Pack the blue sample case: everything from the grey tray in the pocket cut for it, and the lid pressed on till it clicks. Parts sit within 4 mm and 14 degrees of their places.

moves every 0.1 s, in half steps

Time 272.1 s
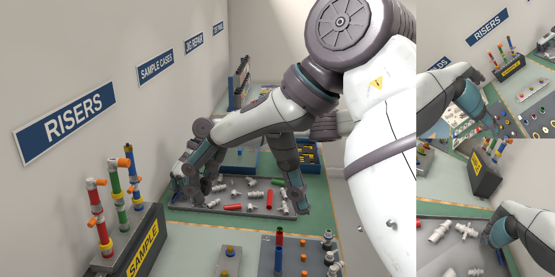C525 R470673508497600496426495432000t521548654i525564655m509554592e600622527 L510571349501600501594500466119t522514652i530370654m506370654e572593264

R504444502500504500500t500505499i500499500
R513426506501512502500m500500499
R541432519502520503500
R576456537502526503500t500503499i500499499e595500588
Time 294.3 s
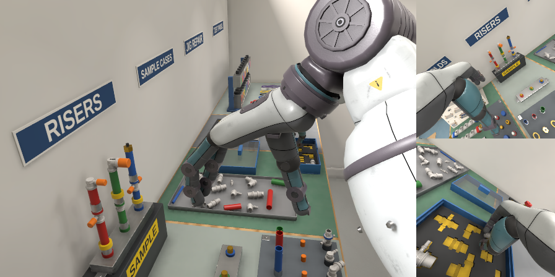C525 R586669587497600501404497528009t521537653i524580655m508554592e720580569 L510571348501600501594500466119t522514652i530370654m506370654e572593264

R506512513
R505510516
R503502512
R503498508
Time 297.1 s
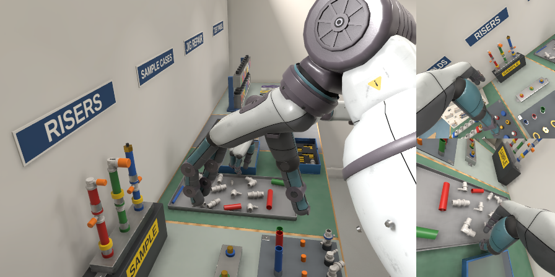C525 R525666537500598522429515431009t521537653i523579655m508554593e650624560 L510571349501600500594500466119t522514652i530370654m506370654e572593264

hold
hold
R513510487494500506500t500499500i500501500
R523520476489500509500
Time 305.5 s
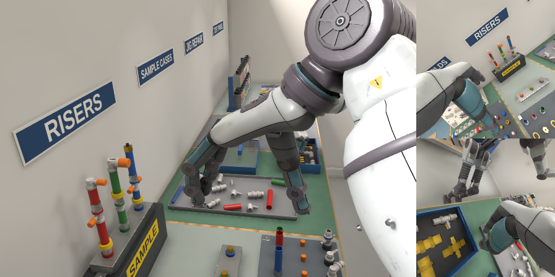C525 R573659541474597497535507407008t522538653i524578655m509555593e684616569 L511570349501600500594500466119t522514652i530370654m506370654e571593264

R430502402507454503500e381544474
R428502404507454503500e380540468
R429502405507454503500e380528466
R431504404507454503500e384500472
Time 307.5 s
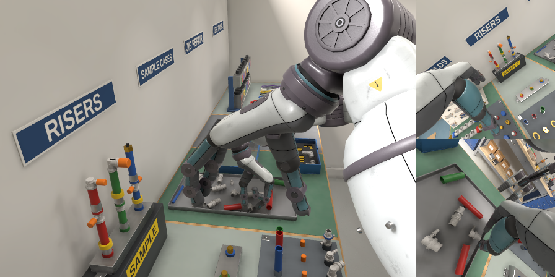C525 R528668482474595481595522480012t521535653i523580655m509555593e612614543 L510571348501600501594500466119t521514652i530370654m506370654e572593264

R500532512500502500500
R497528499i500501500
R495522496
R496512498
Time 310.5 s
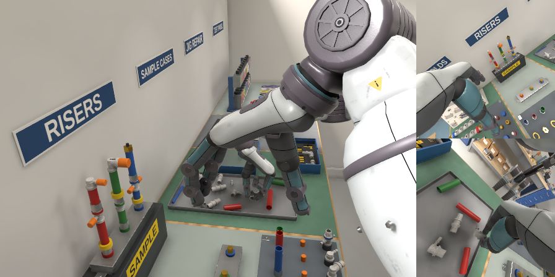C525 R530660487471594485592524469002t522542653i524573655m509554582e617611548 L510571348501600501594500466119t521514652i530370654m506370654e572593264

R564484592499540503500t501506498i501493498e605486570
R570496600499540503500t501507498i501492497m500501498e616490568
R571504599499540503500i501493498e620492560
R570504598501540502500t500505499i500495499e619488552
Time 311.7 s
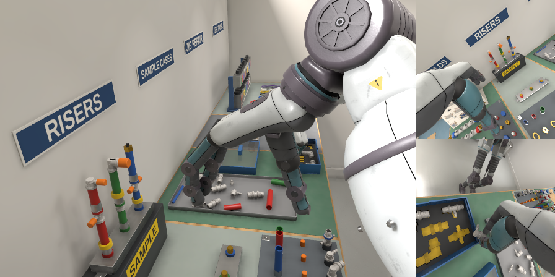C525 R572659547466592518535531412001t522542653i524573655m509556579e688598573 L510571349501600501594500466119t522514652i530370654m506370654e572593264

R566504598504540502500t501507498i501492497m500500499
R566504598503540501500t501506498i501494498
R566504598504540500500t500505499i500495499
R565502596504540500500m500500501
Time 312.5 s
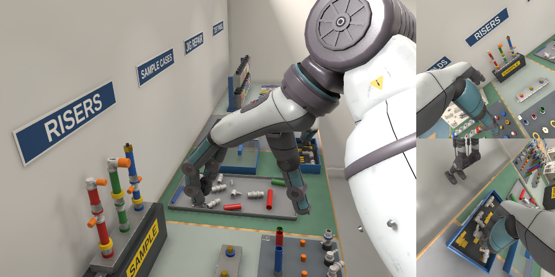C525 R601661590483590539479536409002t522541653i524573655m509556580e717583569 L511570349500600501594500466119t522514652i530370654m506370654e572593264

R528502544503510501500
R512500518
hold
R499500498
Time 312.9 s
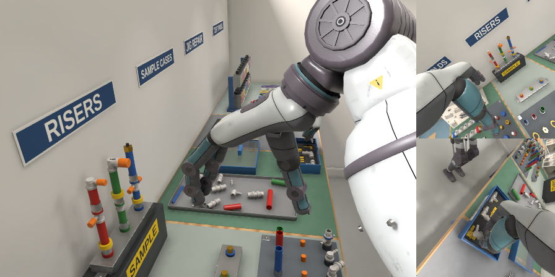C525 R605661596484590541475537410002t522541653i524572655m509556581e720581569 L511570349501600501594500466119t522514652i530370654m506370654e572593264

hold
R500508500498502501500
R499522503497508502500
R499530506498510504500
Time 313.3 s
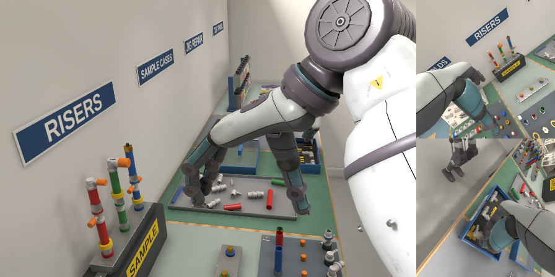C525 R605662596484590541474536410002t522541653i524572655m509556581e720581569 L511570349501600501594500466119t522514652i530370654m506370654e572593264

R499530506498508504500
R499524506
R496518505498502501500
R498512504
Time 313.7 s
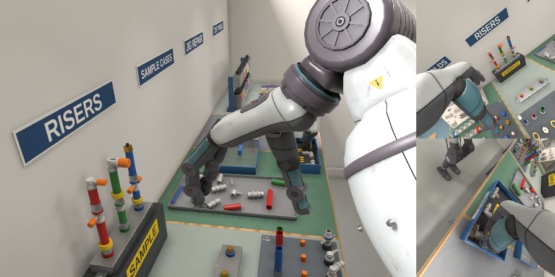C525 R604668597485590540469534411002t522541653i524572655m509556581e719582569 L511570349501600501594500466119t522514652i530370654m506370654e572593264

hold
hold
hold
Rt500503499i500497499
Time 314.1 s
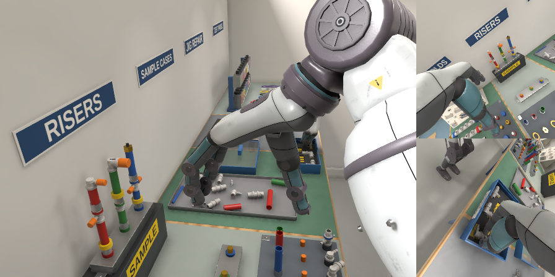C525 R604669597485590540468534411002t522541653i524572655m509556581e719582569 L511570349501600501594500466119t522514652i530370654m506370654e572593264

Rt500499500i500499500
Ri500501500
hold
Rt500499500i500501500
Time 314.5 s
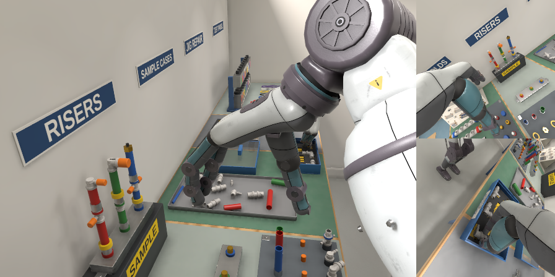C525 R604669597485590540468534411004t522540653i524574656m509556581e719582569 L510571349501600501594500466119t522514652i530370654m506370654e572593264

Rt500498500i500501500
Rt500494500i499506500
Rt500493500i499506499m500498504
Rt500493500m500499504
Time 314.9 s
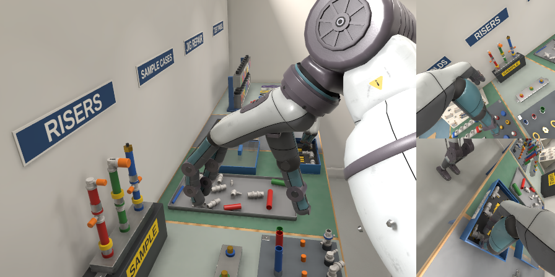C525 R604669597485590540468534411007t522539653i523578655m509555582e719582569 L510571349501600501594500466119t522514652i530370654m506370654e572593264

Rt500493501i500502500
Rt499493501m500500503
Rt499496501i500499500m500500508
R502492499t499500500i500497499
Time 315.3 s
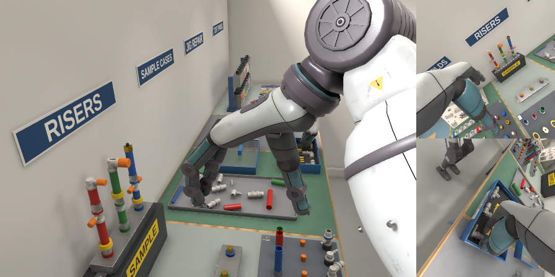C525 R604669597485590540468534411009t522537652i523580655m509554588e719582569 L510571348501600501594500466119t522514652i530370654m506370654e572593264

R502476492t500504499i501494498m500500502
R496470491492500498500t501508499i501492498m500500496
R486476497478500492500t501508498i501493498
R476488504466498488500t499496502i499505502m500500503
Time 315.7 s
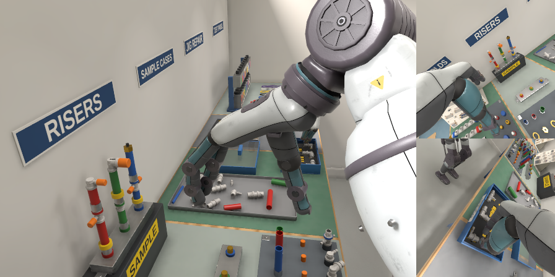C525 R604664595486593533469528409000t522543651i524571653m509554588e717583569 L511570348500600501594500466119t522514652i530370654m506370654e572593264

R471494507464498488500m500500503e432538516
R472502508462500486500t499494502m500500503e425538513
R473502510460500486500t500498500m500500502
R480514506465498487500i500501500
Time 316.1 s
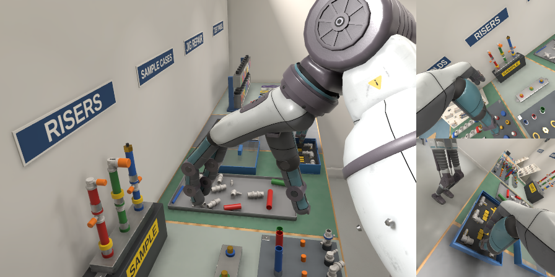C525 R598664596495600506471504404009t521537654i523578655m509554592e702592572 L510570349500600500594500466119t522514652i530370654m506370654e572593264

R491524504477500491500
R498530501490500495500
R503528501496500498500
R506518498
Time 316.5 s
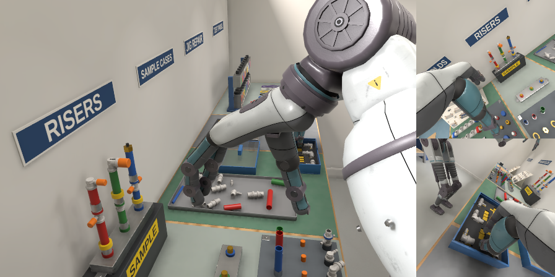C525 R597668596499600495472494404009t521537653i523579655m509554593e695597572 L510571349501600501594500466119t522514652i530370654m506370654e572593264

R506508498
R508502497
R509500496
R511500498
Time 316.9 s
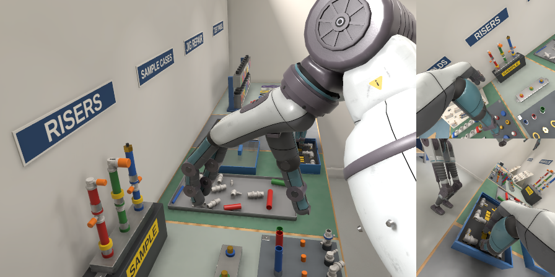C525 R599670595499600495472494404009t521537653i523579655m509554593e696596572 L510571349501600501594500466119t522514652i530370654m506370654e572593264

R509500499
R507500500
R504500500
R500498500
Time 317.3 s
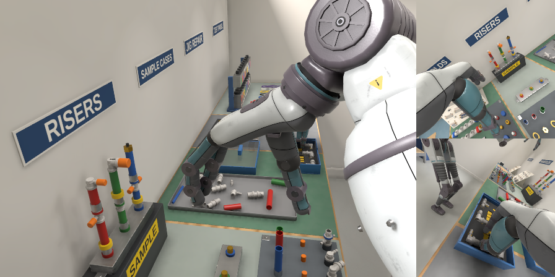C525 R601670595499600495472495404009t521537653i523579655m509554593e698596572 L511570349501600501594500466119t522514652i530370654m506370654e572593264

R496494500
R494482502
R497464502
R489452490501494502500
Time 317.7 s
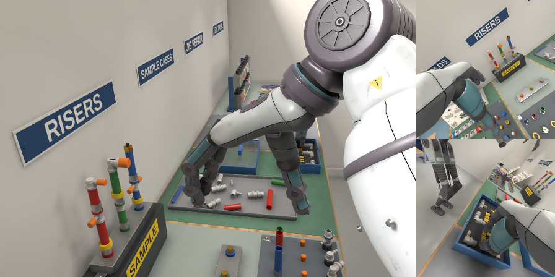C525 R600666595499600495472494404009t521537653i523579655m509554593e697595572 L510571349501600501594500466119t522514652i530370654m506370654e572593264

R474450471504482502500
R451462446505470504500
R432480425505462504500
R420496413505458504500e431516500
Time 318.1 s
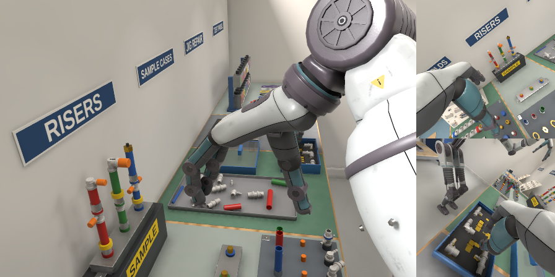C525 R591658585497600497491497400009t521537653i523579655m509554593e691596573 L511570349500600500594500466119t522514652i530370654m506370654e572593264

R417502408506458506500
R419502407504458507500
R420502409503458508500
R421502411503458508500
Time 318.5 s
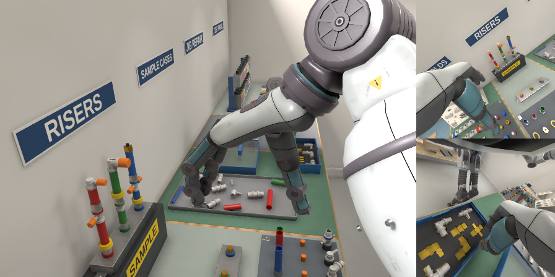C525 R573659566492600499522501403009t521537653i523579655m509554593e674601572 L511570349501600500594500466119t522514652i530370654m506370654e572593264

R421504411503458508500e408518483
R420504409503458508500e405514478
R418502410503458508500e402514473
R421502411501458509500e401516469
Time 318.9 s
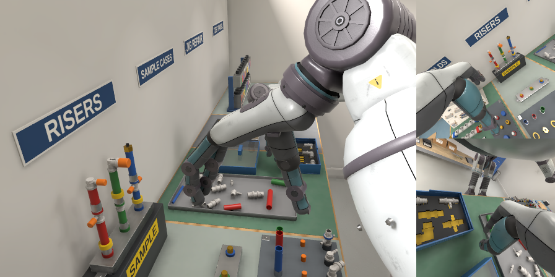C525 R556659547487599498551505414009t521537653i523579655m509554593e654605567 L510570349500600500594500466119t522514652i530370654m506370654e572593264

R421502411500460507500e402514463
R419502412500460507500e404512458
R419502412499458510500e400508453
R419504412499458510500e404500450
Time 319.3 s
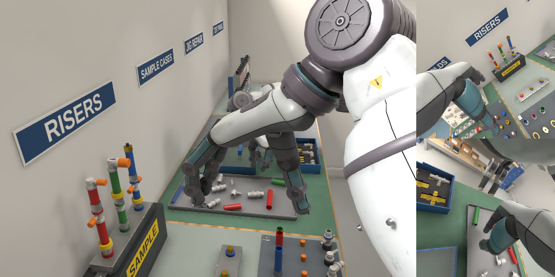C525 R538660528482598493574508434009t521537653i523579655m509554593e633608558 L511571349501600500594500466119t522514652i530370654m506370654e572593264

R419502412498458508500e403480449
R423508414498460508500e408480445
R426512419498462508500e413492439
R437520431499468506500e428504440
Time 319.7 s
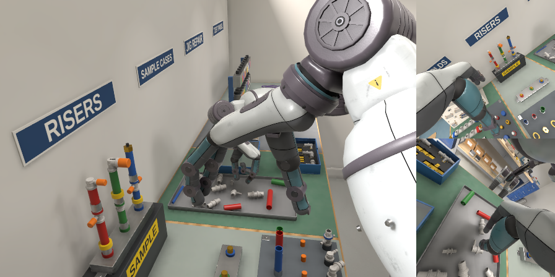C525 R521662509480597485590512458009t521537653i523579655m509554593e612605546 L510570349501600500594500466119t522514652i530370654m506370654e571593264

R451528446498478504500e446510449
R469522467499490503500
R489512486
R499502498
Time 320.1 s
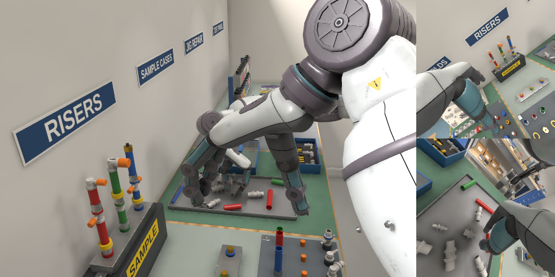C525 R514666501481597483594513468009t521537653i523579655m509554593e604606538 L510571349501600501594500466119t522514652i530370654m506370654e572593264

hold
hold
R505510516t500498500i499503500
R507522529
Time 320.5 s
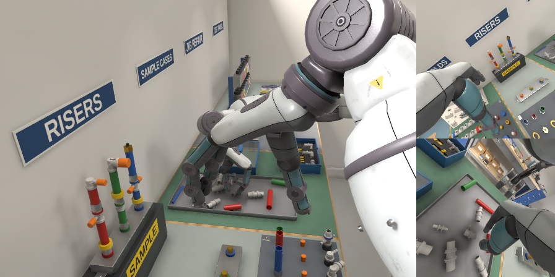C525 R514667502480596483594514468010t521536653i523580655m509554593e605607539 L511570348500600501594500466119t522514652i530370654m506370654e572593264

R506532527t500498500i500502500
R501532513498498501500
R498528504
R496522498
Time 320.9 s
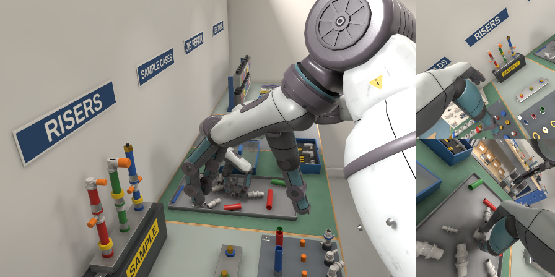C525 R515672506480596482594514468013t521535653i523582655m509554593e606610539 L511570349500600501594500466119t522514652i530370654m506370654e572593264

hold
R499508498
hold
hold
R497504499i499502500
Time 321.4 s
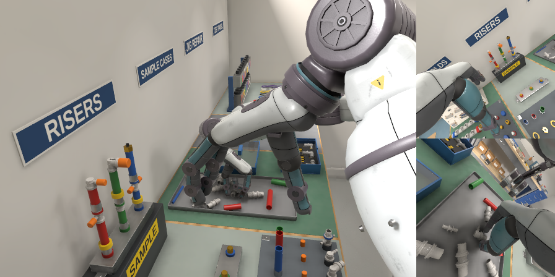C525 R515674506480596482594513468012t521534653i523580655m509554593e606610539 L511570349500600501594500466119t522514652i530370654m506370654e572593264

R496500500
hold
Ri500502500
hold
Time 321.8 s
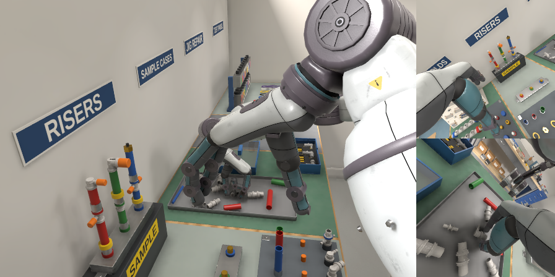C525 R514674506480596482594514468013t521535653i523582655m509554593e605610538 L510571349501600501594500466119t522514652i530370654m506370654e572593264

hold
hold
Rt501503500i500498500
Rt500505500i500496500
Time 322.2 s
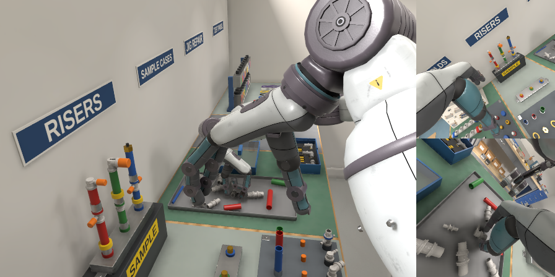C525 R514674506480596482594514468013t521535653i523582655m509554593e606610538 L511570349501600501594500466119t522514652i530370654m506370654e572593264

hold
Rt500504500i500496500
Rt500504500i500496500
Rt500504500i500496500
